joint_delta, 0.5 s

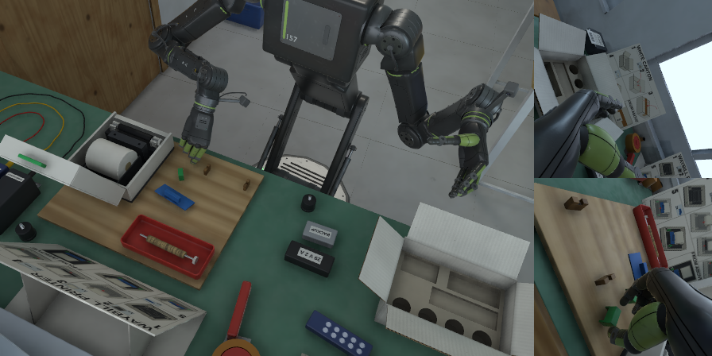R joints 34 43 -54 128 19 -85 26, 426 -167 46, 16 -33 -93, 86 51 -3, 19, tips 15 23 124, 15 71 125, 6 44 74, -10 41 66, -22 39 60. L joints -5 23 67 136 69 -80 89, 351 448 310, 83 -55 1, -52 -78 35, 96, tips 15 12 123, 21 -106 124, 4 -106 125, -13 -107 122, -28 -104 102. Torso joints 427. Base. Camera 1064 369 1004, -55 -26 -79, -49 87 5

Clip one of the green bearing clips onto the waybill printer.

R494503483490484520510481t500508499i500492500m500500500r500500500l500500499 L499498500500500501498500 T501 B500500500
